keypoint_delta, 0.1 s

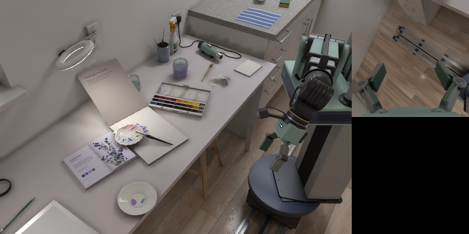R 260 712 598, -45 85 -27, -2 29 96, 96. Base. Camera 1056, 0 67 74, 100 1 0

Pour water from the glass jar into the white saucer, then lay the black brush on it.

R475501546483492503514506497
